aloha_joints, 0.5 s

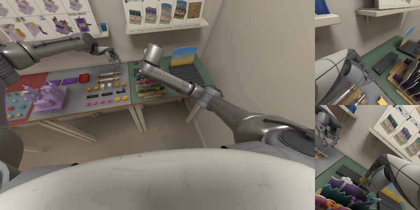R joints 46 18 -48 103 4 -87 59, 697 -9 164, 25 2 -97, 96 7 25, 3, tips 16 37 133, 17 64 135, 7 49 71, -11 46 64. L joints 74 54 -81 76 116 -37 15, 764 197 136, -25 -47 -85, -94 33 9, 4, tips 16 -36 134, 17 -65 136, 7 -47 80, -11 -44 71. Torso joints 758. Base. Camera 124 -6 620, 50 -6 -86, -11 -99 0
[1.294, 0.939, -1.417, 1.325, 2.016, -0.643, 0.257, 0.03, 0.016, -0.036, 0.134, 0.017, -0.065, 0.136, 0.007, -0.047, 0.080, -0.011, -0.044, 0.071, 0.805, 0.318, -0.842, 1.798, 0.069, -1.519, 1.030, 0.03, 0.016, 0.037, 0.133, 0.017, 0.064, 0.135, 0.007, 0.049, 0.071, -0.011, 0.046, 0.064, 0.758, 0.000, 0.000, 0.000]

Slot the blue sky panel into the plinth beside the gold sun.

[1.364, 0.902, -1.528, 1.404, 1.880, -0.496, 0.520, 0.03, 0.016, -0.037, 0.134, 0.017, -0.065, 0.135, 0.007, -0.047, 0.080, -0.011, -0.044, 0.071, 0.816, 0.369, -0.781, 1.884, 0.149, -1.546, 0.968, 0.05, 0.016, 0.036, 0.134, 0.017, 0.065, 0.135, 0.007, 0.048, 0.078, -0.011, 0.043, 0.071, 0.758, 0.000, 0.000, 0.000]
